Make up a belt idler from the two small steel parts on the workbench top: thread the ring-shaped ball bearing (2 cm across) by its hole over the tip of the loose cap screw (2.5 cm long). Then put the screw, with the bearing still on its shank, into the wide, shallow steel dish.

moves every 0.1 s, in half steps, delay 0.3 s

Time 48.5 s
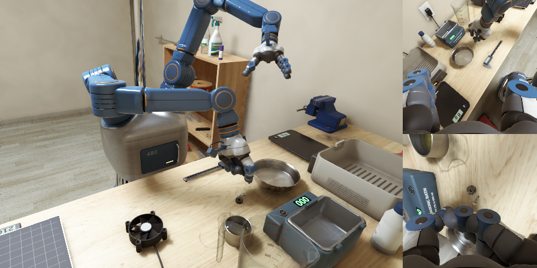C527 R536604399531589467444546569000t500466616i515481588m485492608e441559417 L563547474488567427405514528115t500572616i515429617m485429617e508493557

hold
hold
hold
hold
hold
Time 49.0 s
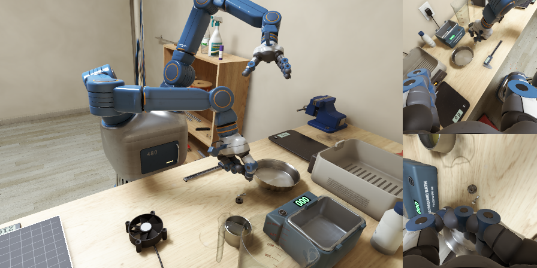C527 R536604400532588466440547564000t500466616i515481588m485492608e441558417 L563547474488567427405514528115t500572616i515429617m485429617e508493557

hold
R500520500500494500500
R499540497500486500500
R499550497500486500500
R499548497500488500500
R499544497
R500538500
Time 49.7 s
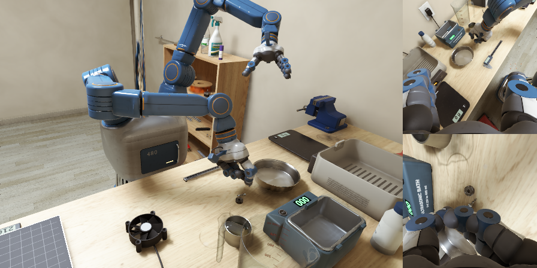C527 R536611399534588468435547560000t500466616i515481588m485492608e440562416 L563547474488567427405514528115t500572616i515429617m485429617e508493557

R499528502
R500516500
R500506500
hold
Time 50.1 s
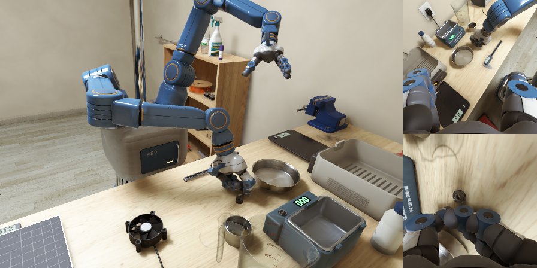C527 R536619399535588469433547558000t500466616i515481588m485492608e439566415 L563547474488567427405514528115t500572616i515429617m485429617e507493557

Rm500501501
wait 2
R501500498m499502502
R505498496e506506502
Rm499502502e502508501
R503500499
Rm500502501
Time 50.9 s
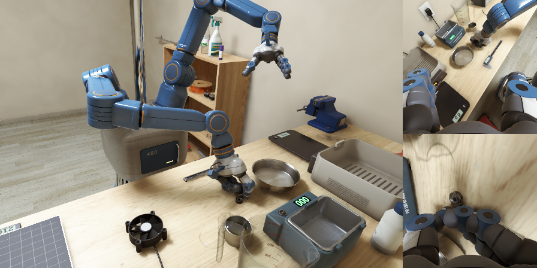C527 R536620399535588469433547558000t500466616i515481588m485492608e440567415 L563547474488567427405514528115t500572616i515429617m485429617e508493557

Rm501502501
hold
Rm502501501
Rt500502501
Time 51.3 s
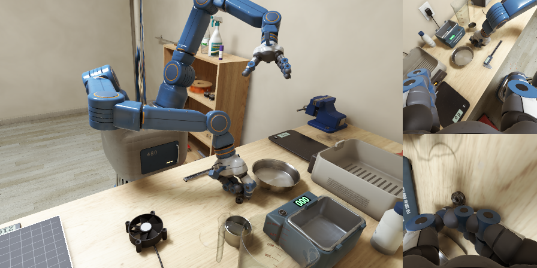C527 R537620398535588469433547558000t500466616i515481588m484492609e440568415 L563547474488567427405514528115t500572616i515429617m485429617e507494557

Rm502499500
hold
Rt500502501m500499499
Rt500502501m498499499
Rt500502501m498500500
Rt500503500
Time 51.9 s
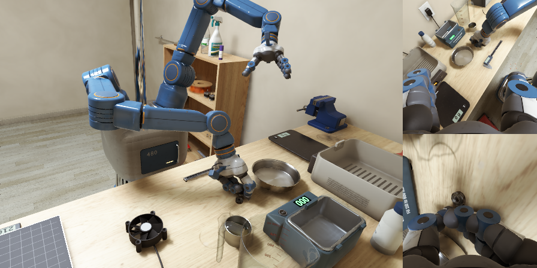C527 R537620398535588469433547558000t500467617i515481588m486491609e440568415 L563547474488567427405514528115t500572616i515429617m485429617e507494557

Rt500504500
Rt500504500
Rt500504499m500501500
Rt500504499m501501501
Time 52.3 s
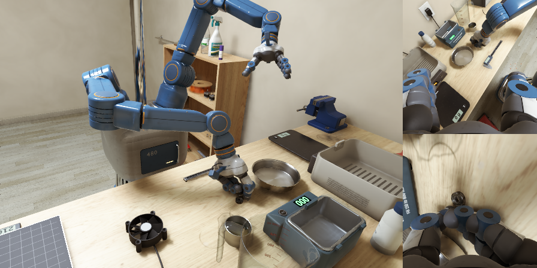C527 R537620398535588469433547558000t500470618i515481588m484491608e440568415 L563547474488567427405514528115t500572616i515429617m485429617e507494557

Rt500505499m501502501
R500500500t500505499m502501501
hold
Rt500505498m502500500
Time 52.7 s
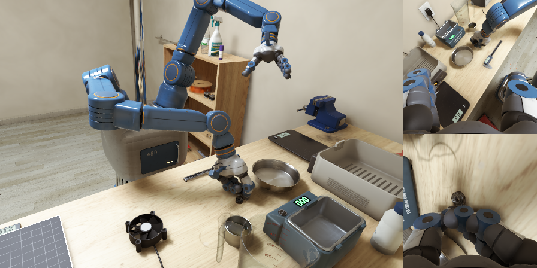C527 R537620398535588469433547558000t500473617i515481588m484492609e440568415 L563547474488567427405514528115t500572616i515429617m485429617e507494557

Rt500505498m503499499
Rt500506498
R498500499m502499499
hold
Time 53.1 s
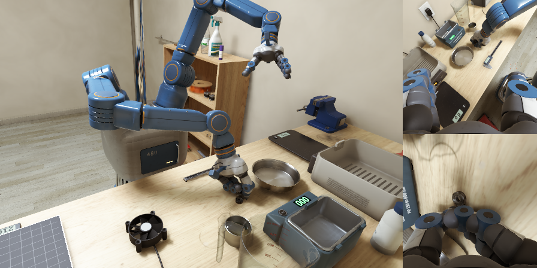C527 R537620398535588469433547558000t500475617i515481588m485493609e440568415 L563547474488567427405514528115t500572616i515429617m485429617e507494557

R500498500m502499499
R499496502t500505498
R499492502
R500486500
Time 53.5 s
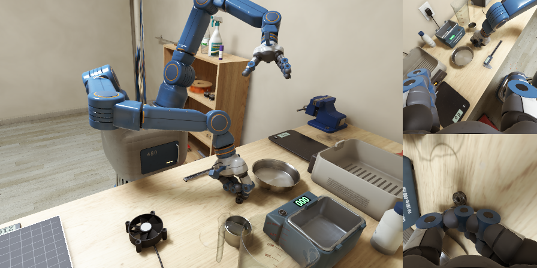C527 R537620398535588469433547558000t500476617i515481588m484494610e440567415 L563547474488567427405514528115t500572616i515429617m485429617e507494557

R500482500t500504499m502498498
R500480500
R500480500
R500480500
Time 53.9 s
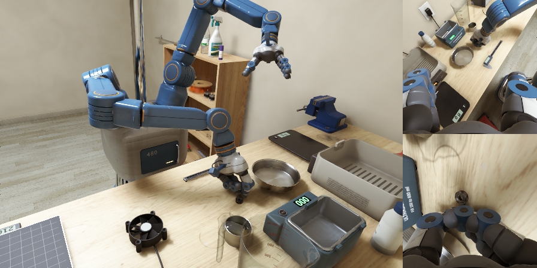C527 R537618398535588469433547558000t500478616i516481588m485495611e440567415 L563547474488567427405514528115t500572616i515429617m485429617e507494557

R499484502
R499488502
hold
hold
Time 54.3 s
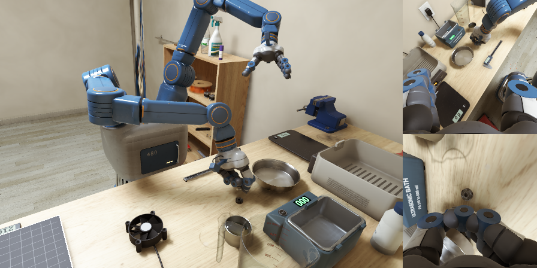C527 R537614398535588469433547558000t500478616i516481589m485496612e440564415 L563547474488567427405514528115t500572616i515429617m485429617e507494557

hold
R480498486500486500500
R460496473500472500500
R452494467500466500500
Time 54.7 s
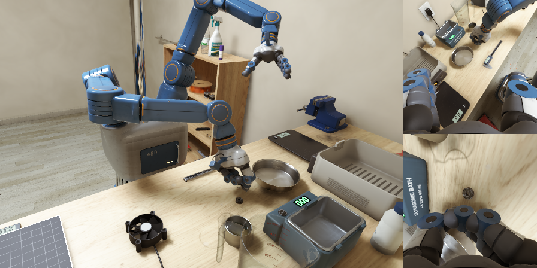C527 R537613398535588469433547558000t500478616i516481589m485496612e440563416 L563547474488567427405514528115t500572616i515429617m485429617e507494557

R452494467500466500500
R455502470500470500500e444516486
R459512472501474498500
R474526482
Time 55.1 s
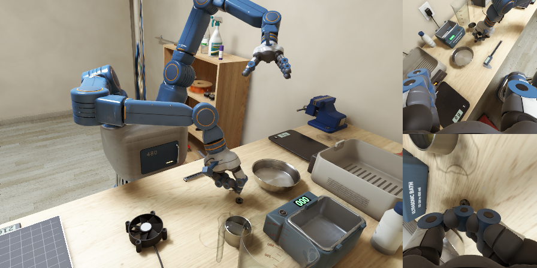C527 R529612393541588477423547544000t500478616i516481589m485496612e431564412 L563547474488567427405514528115t500572616i515429617m485429617e507494557

R489534495500496500500
R499528502
R500514500
R498504499
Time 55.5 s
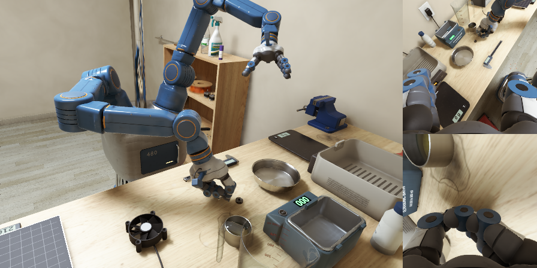C527 R522616388544588483418547532000t500478616i516481589m485496612e422567410 L562547474488567427405514528115t500572616i515429617m485429617e507494557

R499502502
hold
R500500500
hold
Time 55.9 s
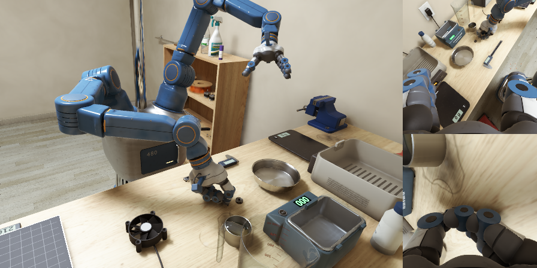C527 R521619388544588483418547532000t500478616i516481589m485496612e421569410 L563547474488567427405514528115t500572616i515429617m485429617e507494557

hold
Rt500498500m499497498
hold
Rm499496497
Rt500498500m500496497
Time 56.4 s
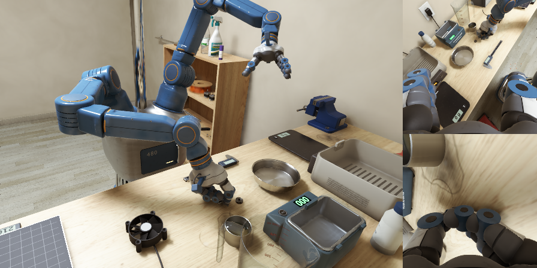C527 R522619388544588483418547532000t500478616i516481589m485496612e421569410 L563547474488567427405514528115t500572616i515429617m485429617e507494557

Rt500498500m501496497
Rm501496497
Rt500498499m502497497
hold
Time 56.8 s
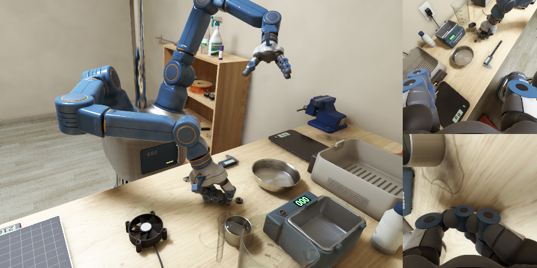C527 R522619388544588483418547532000t500475617i516481588m484493610e421569410 L563547474488567427405514528115t500572616i515429617m485429617e507494557

hold
hold
hold
R496498502t500486499m499500500
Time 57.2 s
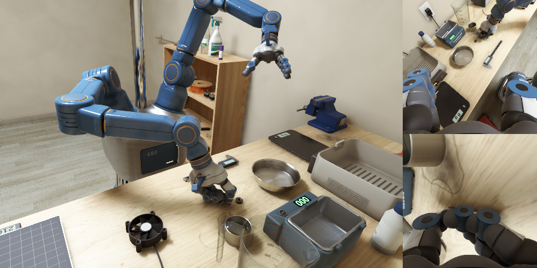C527 R522619388544588483418547532000t500472616i515481588m485492609e421569410 L563547474488567427405514528115t500572616i515429617m485429617e507494557

R493494503t500484499
R493482503t500484498
R496470502t500496500
R497466501t500504501
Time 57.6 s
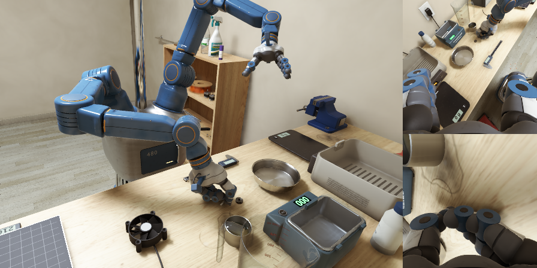C527 R521619388544588483418547532000t500468616i515481588m485492608e421569410 L563547474488567427405514528115t500572616i515429617m485429617e507494557

R499470502t500507501m501500500
R499482502t500506501
Rt500504500
hold
